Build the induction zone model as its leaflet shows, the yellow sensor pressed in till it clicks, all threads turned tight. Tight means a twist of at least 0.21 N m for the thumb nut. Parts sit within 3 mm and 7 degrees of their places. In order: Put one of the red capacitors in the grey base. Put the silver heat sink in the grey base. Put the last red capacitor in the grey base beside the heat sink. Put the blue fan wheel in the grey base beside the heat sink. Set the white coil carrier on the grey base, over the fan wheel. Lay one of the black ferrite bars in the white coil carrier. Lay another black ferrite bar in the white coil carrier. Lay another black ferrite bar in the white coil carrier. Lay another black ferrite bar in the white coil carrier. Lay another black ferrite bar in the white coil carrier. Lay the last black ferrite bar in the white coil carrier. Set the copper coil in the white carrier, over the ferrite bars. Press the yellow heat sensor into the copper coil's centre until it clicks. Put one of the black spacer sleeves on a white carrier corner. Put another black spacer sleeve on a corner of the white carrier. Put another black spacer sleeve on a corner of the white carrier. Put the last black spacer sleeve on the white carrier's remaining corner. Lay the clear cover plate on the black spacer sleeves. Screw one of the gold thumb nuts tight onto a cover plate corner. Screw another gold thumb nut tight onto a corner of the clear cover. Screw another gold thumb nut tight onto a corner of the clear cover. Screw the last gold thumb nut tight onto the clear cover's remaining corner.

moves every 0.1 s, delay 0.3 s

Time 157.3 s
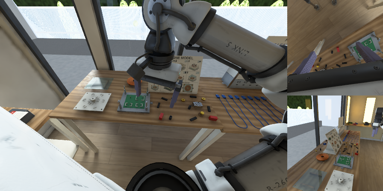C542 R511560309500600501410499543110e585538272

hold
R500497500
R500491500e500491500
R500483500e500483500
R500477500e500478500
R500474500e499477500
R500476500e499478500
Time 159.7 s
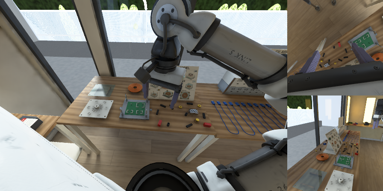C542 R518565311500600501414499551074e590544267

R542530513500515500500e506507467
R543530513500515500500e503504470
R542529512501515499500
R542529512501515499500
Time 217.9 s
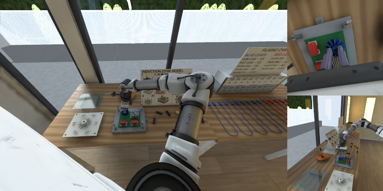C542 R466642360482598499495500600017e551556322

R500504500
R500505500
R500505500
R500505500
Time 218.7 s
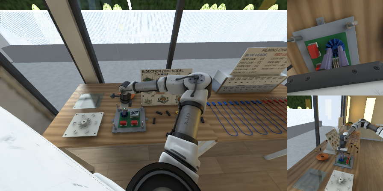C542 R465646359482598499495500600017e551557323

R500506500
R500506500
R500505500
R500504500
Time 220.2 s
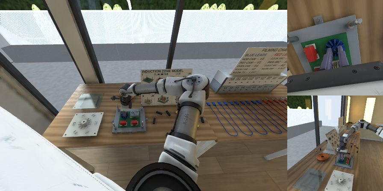C542 R465650359482598499495500600017e550559323

R500495500
R499487500500500500524
R491479498
R478475494500500498500
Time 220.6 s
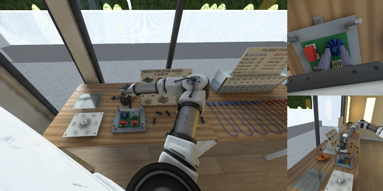C542 R465649359482598499495500600027e551559323

R464480490500500497500
R453491487500500496500
R448498486500500496500
R447500486500500496500
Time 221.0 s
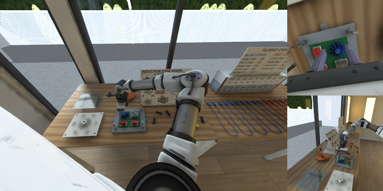C542 R456640357485599499495500600051e544554325

R447500486501500496500
R447500485501499496500
R447500486501499496500
R447500486500500496500
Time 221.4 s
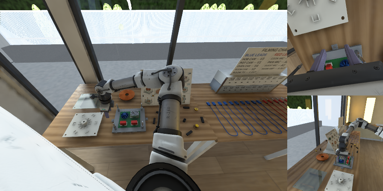C542 R434640351491600499495500600051e522553331

R448500486500500497500
R451500487500500497500
R461500489501500497500
R472499492
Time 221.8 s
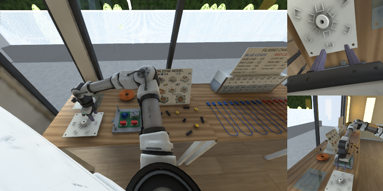C542 R411640344497600499494501600051e498556332

R484500496
R494500499500500500500
hold
hold
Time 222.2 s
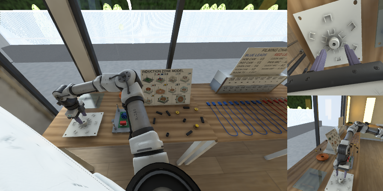C542 R398640341500600500494500600051e485558330

R501505499
R501510499
R500516500
R500518500
R500517499
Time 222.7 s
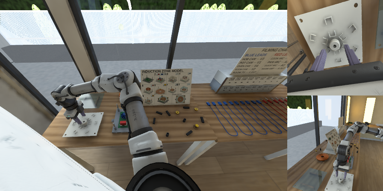C542 R398641341500600500494500600051e484560330

R500513499500500500460
R500507500500500500460
R500502501500500500460
R500500500500500500460
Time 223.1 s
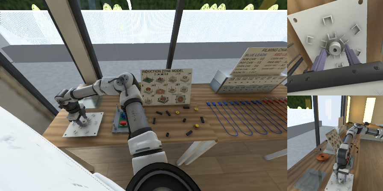C542 R398648340500600500494500600051e483563330

R500500500500500500466
hold
hold
hold
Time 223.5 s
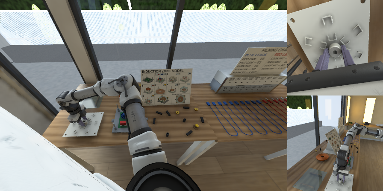C542 R398649340500600500494500600034e483564331

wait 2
R500493500
R501484500
R504471500e507480497
R511462501
R523462504
R535468505
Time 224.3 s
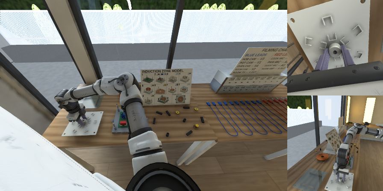C542 R399643340500600500494500600034e485559330

R545480507e546493505
R549489507e550500505
R551495508e551499501
R551497507e551506500
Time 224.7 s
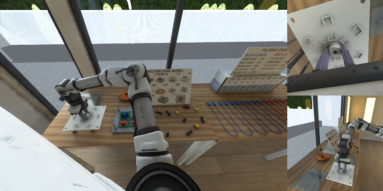C542 R412629343500600500494500600034e500551331

R552498507e551507497
R552498508e548502493
R552497508
R551497507
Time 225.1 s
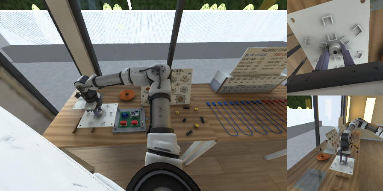C542 R434628346499600500494500600034e522553331

R551498507
R550497508
R547497507
R542498506
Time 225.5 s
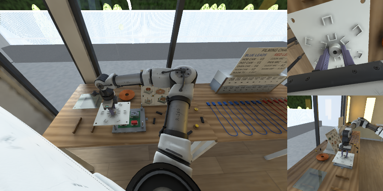C542 R459627350500600500494500600034e542552325

R529503504
R515507502
R505506501
hold
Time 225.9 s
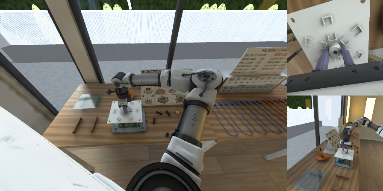C542 R474627352500600500494500600034e555552318

hold
hold
R499500500
R499502500
R500503500
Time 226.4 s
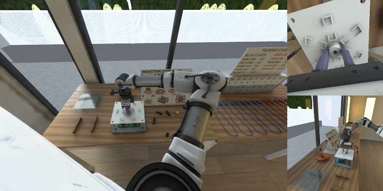C542 R475629352500600500494500600034e556552318

R500504500
R500504499
R500504499
R500504500
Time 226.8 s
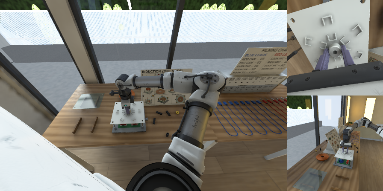C542 R475630353500600500494500600034e556553318

R500504500
R500505500
R500505500
R500505500
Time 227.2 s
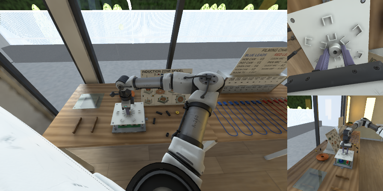C542 R475632352500600500494500600034e556554318

R500505500
hold
hold
hold
